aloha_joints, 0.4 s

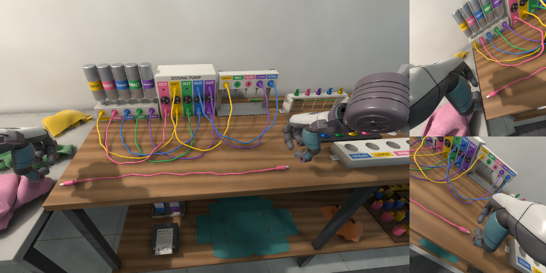R joints 142 76 -108 130 61 -62 57, 648 -306 865, 0 1 -100, 100 8 0, 5, tips 24 40 133, 27 76 135, 8 54 93. L joints 137 83 -103 130 58 -68 61, 635 383 869, 0 0 -100, -99 -14 0, 5, tips 24 -40 133, 27 -76 135, 9 -54 93. Torso joints 286. Base. Head -5 38. Camera 262 -7 1248, 78 -6 -62, -8 -100 0
[2.399, 1.455, -1.792, 2.270, 1.016, -1.190, 1.073, 0.04, 0.024, -0.040, 0.133, 0.027, -0.076, 0.135, 0.009, -0.054, 0.093, 2.475, 1.331, -1.893, 2.268, 1.063, -1.086, 1.000, 0.04, 0.024, 0.040, 0.133, 0.027, 0.076, 0.135, 0.008, 0.054, 0.093, 0.286, 0.000, 0.000, 0.000, -0.080, 0.666]

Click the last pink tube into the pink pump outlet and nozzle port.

[2.374, 1.387, -1.815, 2.286, 0.936, -1.244, 1.143, 0.04, 0.024, -0.040, 0.133, 0.027, -0.076, 0.135, 0.009, -0.054, 0.093, 2.476, 1.262, -1.941, 2.292, 0.968, -1.137, 1.087, 0.04, 0.024, 0.041, 0.133, 0.027, 0.077, 0.135, 0.009, 0.054, 0.094, 0.286, 0.000, 0.000, 0.000, -0.079, 0.666]
